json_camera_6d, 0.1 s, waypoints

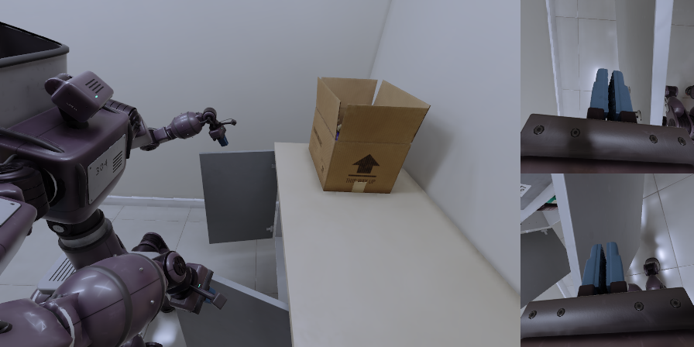R -128 315 611, 41 64 65, -25 77 -59, 4. L -199 -167 1331, 35 75 56, -11 63 -77, 4. Camera 1494, 4 -83 -55
{"right": {"position": [-0.128, 0.315, 0.611], "rotation": [0.880, -0.081, -0.468, -0.245, 0.766, -0.594], "gripper": 0.004}, "left": {"position": [-0.199, -0.167, 1.331], "rotation": [0.930, -0.205, -0.306, -0.115, 0.627, -0.770], "gripper": 0.004}}

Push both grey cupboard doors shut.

{"right": {"position": [-0.128, 0.329, 0.621], "rotation": [0.880, -0.081, -0.468, -0.246, 0.766, -0.594], "gripper": 0.007}, "left": {"position": [-0.200, -0.152, 1.339], "rotation": [0.927, -0.210, -0.311, -0.116, 0.628, -0.770], "gripper": 0.007}}
